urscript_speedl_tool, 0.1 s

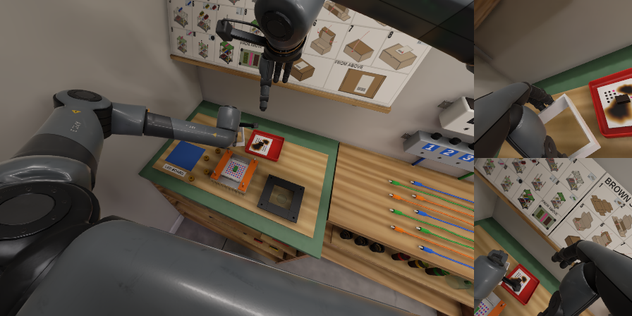R 77 258 377, 0 100 0, 27 0 96, 96, tips 17 -13 122, 29 106 123, 6 107 125, -18 107 121. L -13 579 519, 1 100 0, 6 0 -100, 90, tips 16 6 123, 28 -100 124, 6 -100 125, -13 -42 57. Base. Head 16 56. Camera 712, 0 83 56, 100 0 0

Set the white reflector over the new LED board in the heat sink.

speedl(in_tool([0.000, 0.000, 0.000, 0.00, 0.00, 0.00]), a=5) # right
rq_move(0) # right
set_thumb([0.000, 0.000, 0.000]) # right
set_index([0.000, 0.000, 0.000]) # right
set_middle([0.000, 0.000, 0.000]) # right
set_ring([0.000, 0.000, 0.000]) # right
speedl(in_tool([-0.046, 0.201, -0.014, 0.03, -0.05, -1.69]), a=5) # left
rq_move(57) # left
set_thumb([0.000, 0.000, 0.000]) # left
set_index([0.000, 0.000, 0.000]) # left
set_middle([0.000, 0.000, 0.000]) # left
set_ring([0.000, 0.000, 0.000]) # left
set_base([0.000, 0.000, 0.00])
set_head([0.00, 0.00])
